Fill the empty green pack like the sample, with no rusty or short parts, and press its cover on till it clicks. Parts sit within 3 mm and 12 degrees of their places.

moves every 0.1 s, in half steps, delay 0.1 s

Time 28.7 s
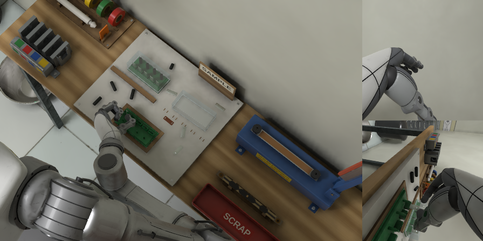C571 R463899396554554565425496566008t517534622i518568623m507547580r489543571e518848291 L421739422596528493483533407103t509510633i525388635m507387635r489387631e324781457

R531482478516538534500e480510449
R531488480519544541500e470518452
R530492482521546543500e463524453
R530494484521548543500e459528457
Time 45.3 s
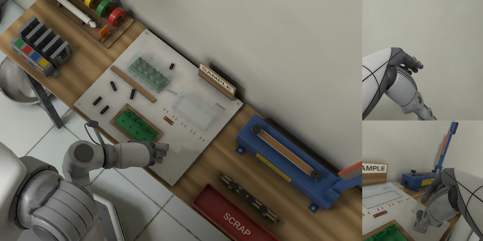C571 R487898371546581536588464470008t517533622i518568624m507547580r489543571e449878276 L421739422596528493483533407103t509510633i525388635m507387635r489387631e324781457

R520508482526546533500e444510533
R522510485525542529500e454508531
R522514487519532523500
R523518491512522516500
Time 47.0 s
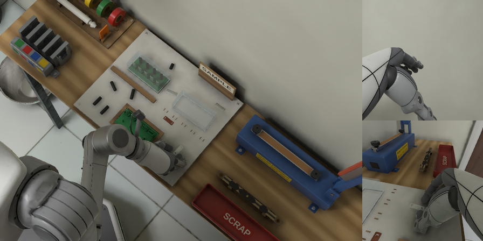C571 R498912371537585538572499431008t517533622i519568624m507547580r489543571e441881286 L421739422596528493483533407103t509510633i525388635m507387635r489387631e324781457

R500502498i499501499
hold
Rt500503500i500496500
Rt501504500
hold
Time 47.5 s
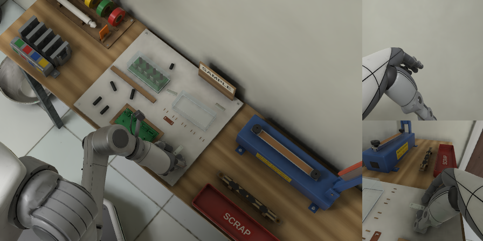C571 R498912371537585538572499431007t517534622i518567624m507547580r489543571e441881286 L421739422596528493483533407103t509510633i525388635m507387635r489387631e324781457

Rt501504500i501495500
Rt501504500i501495500
Rt501504500
Rt500504500i500495500
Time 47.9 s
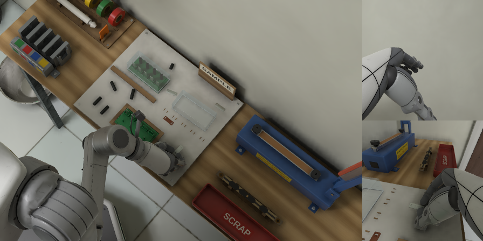C571 R498912371537585538572499431000t518539622i519561624m507547580r489543571e441881286 L421739422596528493483533407103t509510633i525388635m507387635r489387631e324781457

Rt499500500i500499500
Rt500503499i500496498m500500498r500501498
Rt500504498i501495497m500500496r500500497
R500500498t501505498r500500497
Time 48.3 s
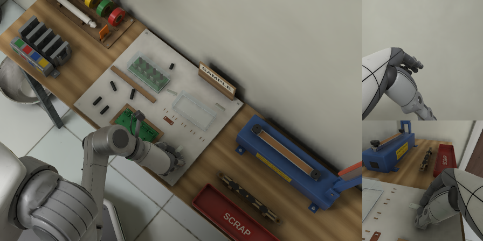C571 R498912371537585538572499431000t518539622i519561624m507547579r489544570e441881286 L421739422596528493483533407103t509510633i525388635m507387635r489387631e324781457

R500496498m500500496r500500497
R500490498t500504499m500500497r500500497
R500484498t500503499i500497499m500500497r500500497
R500480498m500501498r500501498
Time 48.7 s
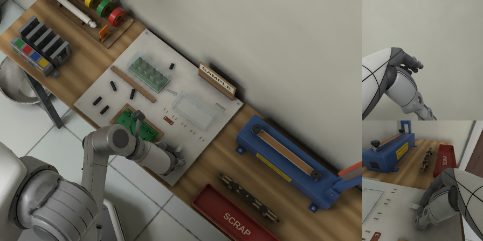C571 R498911371537585538572500431000t518539622i519561624m507547574r489544567e441881286 L421739422596528493483533407103t509510633i525388635m507387635r489387631e324781457

R500478498
R500478498
R500480498
R500486498
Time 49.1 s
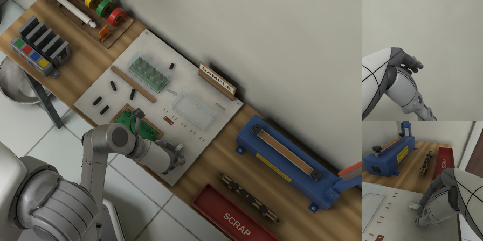C571 R498907371537585538572500431000t518539622i519561624m507548573r489544565e440881287 L421739422596528493483533407103t509510633i525388635m507387635r489387631e324781457

hold
hold
hold
R491484505497496496500e509502505
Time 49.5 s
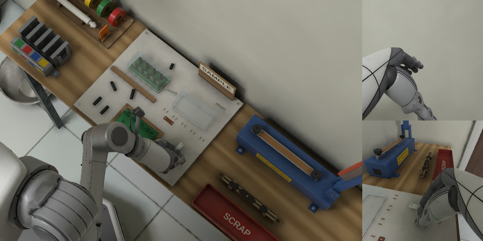C571 R498906371537585538572499431000t518539622i519561624m507548573r489544565e440881287 L421739422596528493483533407103t509510633i525388635m507387635r489387631e324781457

R482470512491488491500
R478472515484474482500
R478482515475462471500
R478488513472456466500e556494473
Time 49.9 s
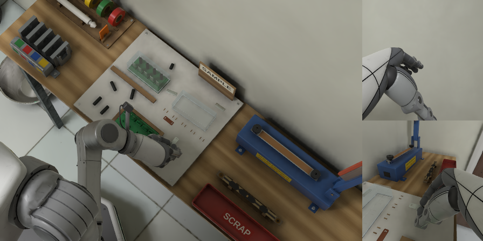C571 R494900374542584534582481446000t518539622i519561624m507548573r489545565e446881286 L421739422596528493483533407103t509510633i525388635m507387635r489387631e324781457

R480488512470454466500t500504499i501496498
R481492510470452466500t500504499i501495498r500500499
R480494512470452466500t500505498i501495497m500500499r500501498
R482494512472454466500t500505498i501494497m500500498
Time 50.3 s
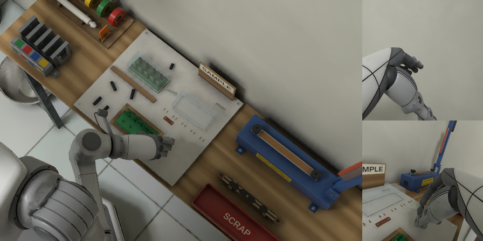C571 R490898377552579531585451484000t518539622i519560624m507548573r489545564e458879280 L421739422596528493483533407103t509510633i525388635m507387635r489387631e324781457

R482494512472454466500t500505498r500501498e571480480
R483494510470452466500t500505498m500500498e575476483
R483496508470452466500t500506498e575474483
R483498508470452466500
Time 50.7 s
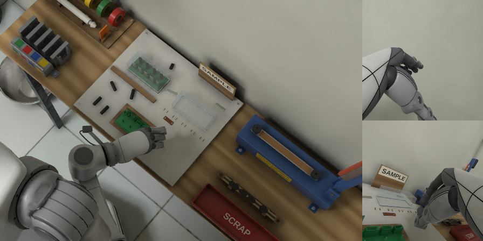C571 R487897379561572534568431525000t518539622i519560624m507548570r489546562e473874276 L421739422596528493483533407103t509510633i525388635m507387635r489387631e324781457

R485498510470452466500
R485496510470454468500
R483496508470454468500
R483498508472452466500e576458501
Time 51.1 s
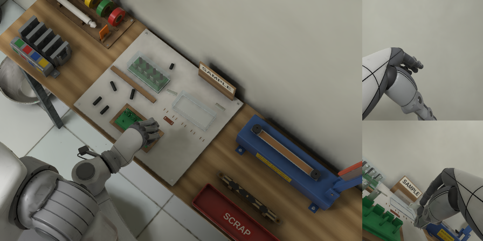C571 R483896382566564539535428560000t518539622i519560624m507548570r489546562e487868274 L421739422596528493483533407103t509510633i525388635m507387635r489387631e324781457

R485498508470452466500e580454506
R487498508470452466500
R485498510470452468500
R483498510470454468500
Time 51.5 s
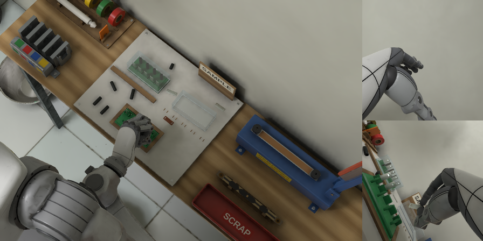C571 R480896385566557549493440580000t518539622i519560624m507548570r489546562e502858275 L421739422596528493483533407103t509510633i525388635m507387635r489387631e324781457

R483498510470452466500
R485498510470452466500
R485500510470454468500e563448530
R485500510471456470500e556450535
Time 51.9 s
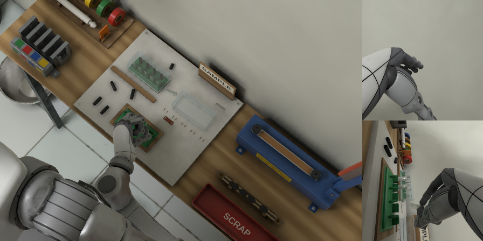C571 R477896387562553558452467581000t518539622i519560624m507548570r489546562e515848279 L421739421596528493483533407103t509510633i525388635m507387635r489387631e324781457

R485500510473458471500e548454536
R485502510475464475500
R485506510480470479500
R487512508486480486500
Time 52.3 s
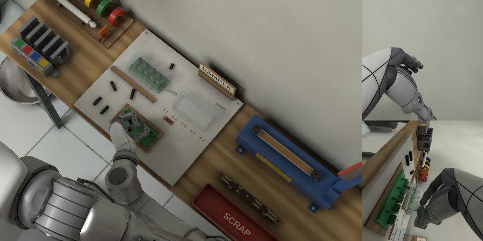C571 R473897390556552565427493568000t518539622i519560624m507548570r489546562e523840286 L421739422596528493483533407103t509510633i525388635m507387635r489387631e324781457

R489516507493488493500
R492510503496494498500t500505499i501495498
Rt500503499i501496498m500500501r500500501
Rt500503499m500500502r500499502
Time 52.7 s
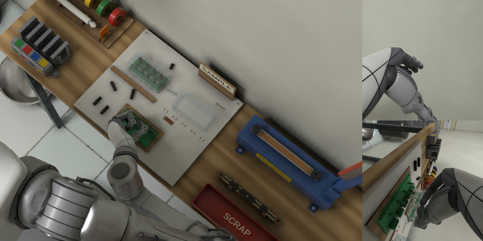C571 R472899391554553566423498564000t518539623i520560624m507548570r489546562e524840288 L421739421596528493483533407103t509510633i525388635m507387635r489387631e324781457

hold
Rt500504499m500500502r500499502
R498502498502500502500
R498504498504500502500
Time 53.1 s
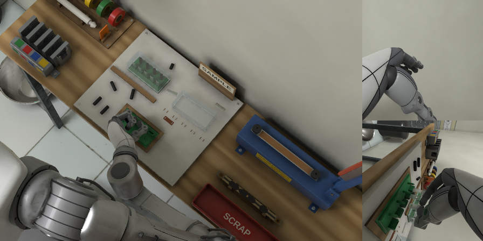C571 R472900391553553566423497564000t518539623i520560624m507548573r489545565e524840288 L421739422596528493483533407103t509510633i525388635m507387635r489387631e324781457

R498504498
R498502500
R498504500
R498506500
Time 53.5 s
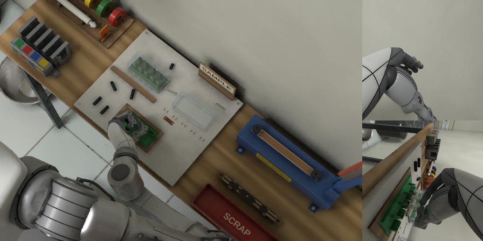C571 R472901391553552567424496564000t518539623i520560624m507548573r489545565e523841288 L421739421596528493483533407103t509510633i525388635m507387635r489387631e324781457

R498506498
R498504498
R498504498
R498504498
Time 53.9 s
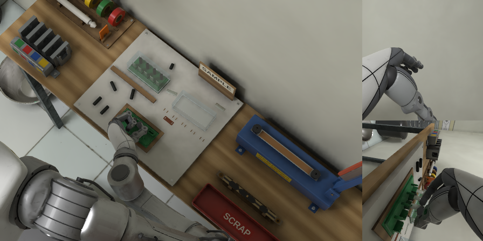C571 R472902391553552567424496564000t518539623i520560624m507548573r489545565e522842288 L421739421596528493483533407103t509510633i525388635m507387635r489387631e324781457

Rt500504498i500497499
hold
R500500500
hold
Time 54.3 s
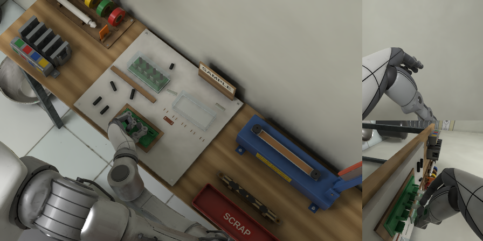C571 R472903391553552567424496564000t518539622i519561624m507548573r489545565e522842288 L421739421596528493483533407103t509510633i525388635m507387635r489387631e324781457

Rt500502499i500497498
R498498498t500501500i500499500
Rt500499500i500501500
hold
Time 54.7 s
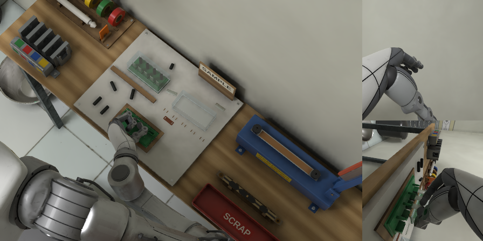C571 R472903391553552567424496564000t518539622i519561625m507548573r489545565e522842288 L421739421596528493483533407103t509510633i525388635m507387635r489387631e324781457

Rt500498500i500502500
Rt499496500i499505500m500500502r500499503
Rt499497500m500498504r500499504
Rt500499500i500502499m499499506r500499505
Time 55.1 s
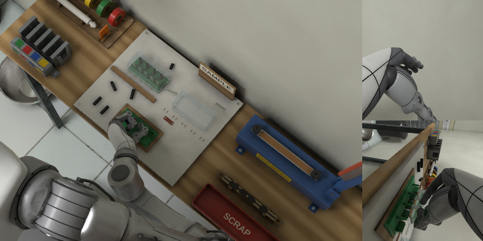C571 R472903391553552567424496564004t517536622i519565624m507547575r489544567e522842288 L421739421596528493483533407103t509510633i525388635m507387635r489387631e324781457

Ri500500499m499500502
Rm500500502r500500502
Rm500500502
R496498498r500500501
R497496496t500498500i500501500
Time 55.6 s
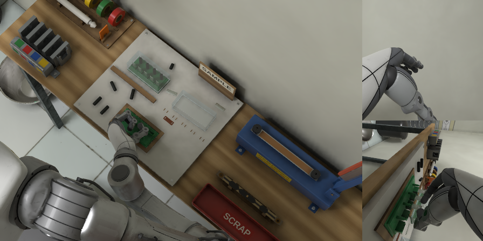C571 R472903391553552567424496564003t517536622i519565624m507546579r489543571e522842288 L421739421596528493483533407103t509510633i525388635m507387635r489387631e324781457

R495490493m500501501
R495484493500502500500i500502500
R500470496496510498500t499496500i499504500e503498508
R510460499491520493500t499493500i499507500e502504518
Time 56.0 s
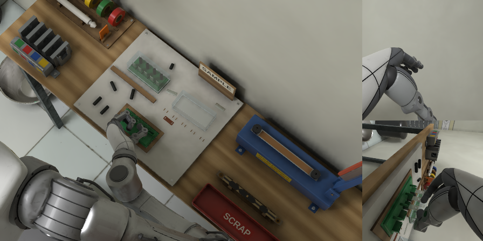C571 R471899390555553564426497567007t517534622i518568624m507547580r489543571e523842288 L421739421596528493483533407103t509510633i525388635m507387635r489387631e324781457

R523462507481532488500t498490500i498509500e494520535
R537470513471544486500i499507500e485536557
R548476518462548485500e483538576
R556482519455546488500e485528587
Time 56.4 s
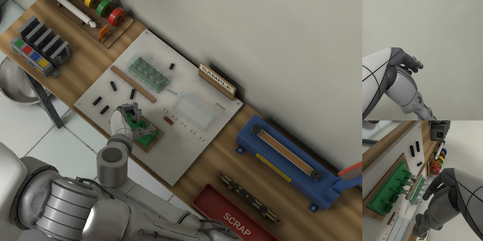C571 R480893391575557535448518583021t515524622i517577624m507547580r489543571e521847298 L421739421596528493483533407103t509510633i525388635m507387635r489387631e324781457

R568488522450540494500e499504589
R581492526450532500500e518476581
R593496528456516515500
R600500524464502528500
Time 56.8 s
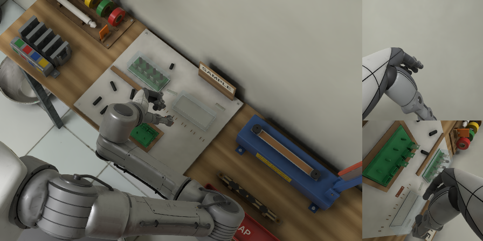C571 R498892395577564496465547581022t515524622i517577624m507547580r489543571e525842312 L421739422596528493483533407103t509510633i525388635m507387635r489387631e324781457

R598504520481490544500
R595506516493482556500
R585508512507480559500
R573512511515482556500
